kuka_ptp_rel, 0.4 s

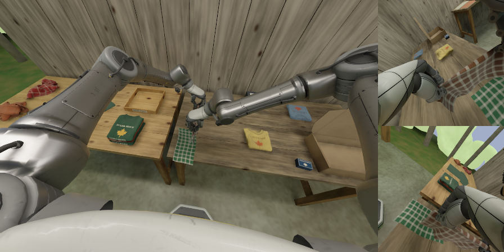R joints 91 40 -108 115 74 -20 11, 523 44 197, 1 0 -100, 2 100 0, 0, tips 18 48 132, 18 63 135, 6 59 134, -11 56 131. L joints 87 30 -125 51 -2 48 83, 719 48 180, -2 0 -100, 0 100 0, 0, tips 18 -47 133, 25 -62 135, 7 -62 135, -11 -57 131. Torso joints 840. Base. Head 9 52. Camera 125 13 733, 61 9 -78, 15 -99 0

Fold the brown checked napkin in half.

R: PTP_REL {A1 -0.52, A2 0.58, A3 0.68, A4 1.21, A5 -2.70, A6 -0.95, A7 2.18}
L: PTP_REL {A1 0.78, A2 1.29, A3 0.35, A4 2.98, A5 -0.69, A6 -1.72, A7 0.26}
L: GRIP(0.2)
L: SET_index({index_x -0.8, index_y 1.4, index_z -0.4})
SET_base({forward 1.7, left -0.3, turn_left 0.00})
